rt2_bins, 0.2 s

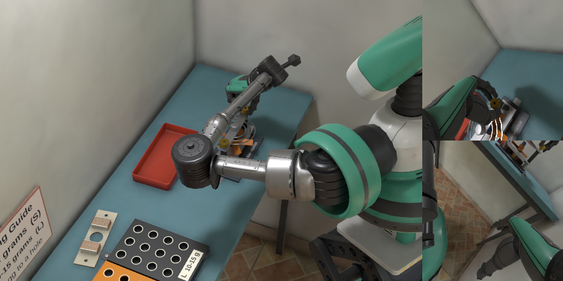R 262 -200 693, 0 0 -100, 71 71 0, 96, tips 15 -12 123, 21 106 124, 4 106 125, -12 107 122, -28 104 102. L 507 82 921, 0 1 -100, -99 -10 0, 24, tips 15 -27 125, 24 -66 126, 6 -66 125, -10 -40 58, -22 -41 53. Base. Camera -554 939 2123, 59 -41 -70, -57 -82 0

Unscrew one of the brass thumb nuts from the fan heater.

0 128 128 128 128 128 128 0 128 128 128 128 128 128 128 128 128 128 128 128 128 128 128 128 128 128 128 128 45 187 128 129 127 128 128 128 128 129 128 128 128 128 128 128 128 128 128 128
